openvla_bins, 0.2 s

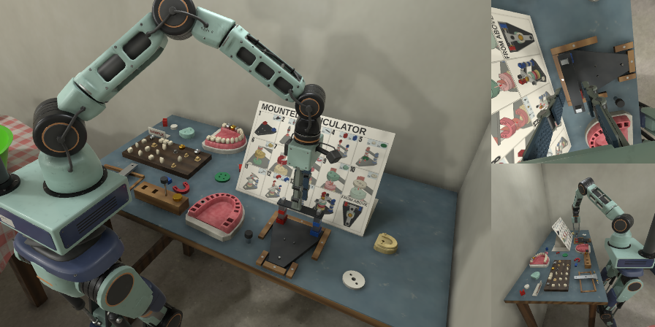R 148 93 989, 0 84 55, -47 48 -74, 37. Base. Camera 1586, 1 -83 -56

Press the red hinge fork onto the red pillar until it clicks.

111 110 134 128 125 125 68 128 128 128
